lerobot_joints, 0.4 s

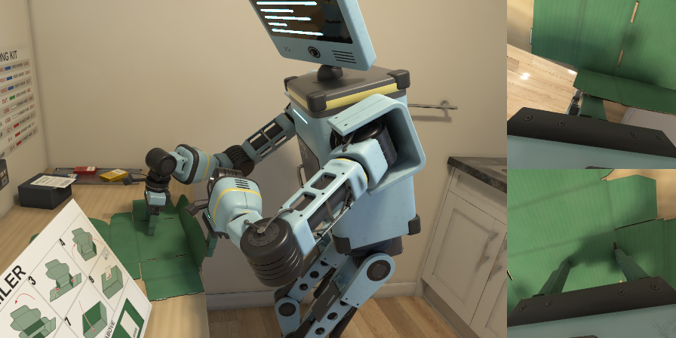R joints 64 -4 -39 67 21 -96 24, 568 -15 16, 17 4 -98, 26 -97 0, 84. L joints 75 39 -81 124 51 -95 96, 382 150 32, 17 5 -98, 27 -96 0, 0. Torso joints 463. Base. Camera 398 982 599, -13 -93 -36, -99 10 9
{"right_j1.pos": 64.2, "right_j2.pos": -4.5, "right_j3.pos": -39.3, "right_j4.pos": 67.4, "right_j5.pos": 20.6, "right_j6.pos": -96.5, "right_j7.pos": 23.7, "right_grip.pos": 76, "left_j1.pos": 75.3, "left_j2.pos": 39.2, "left_j3.pos": -80.6, "left_j4.pos": 123.5, "left_j5.pos": 51.2, "left_j6.pos": -94.8, "left_j7.pos": 96.0, "left_grip.pos": 0, "t1.pos": 463.2, "forward.pos": 0.0, "left.pos": 0.0, "turn_left.pos": 0.0}

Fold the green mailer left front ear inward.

{"right_j1.pos": 63.8, "right_j2.pos": -4.6, "right_j3.pos": -39.8, "right_j4.pos": 65.5, "right_j5.pos": 20.5, "right_j6.pos": -94.7, "right_j7.pos": 23.1, "right_grip.pos": 77, "left_j1.pos": 77.8, "left_j2.pos": 37.5, "left_j3.pos": -76.8, "left_j4.pos": 109.4, "left_j5.pos": 58.8, "left_j6.pos": -90.7, "left_j7.pos": 84.0, "left_grip.pos": 0, "t1.pos": 462.3, "forward.pos": 0.2, "left.pos": 0.0, "turn_left.pos": 0.0}
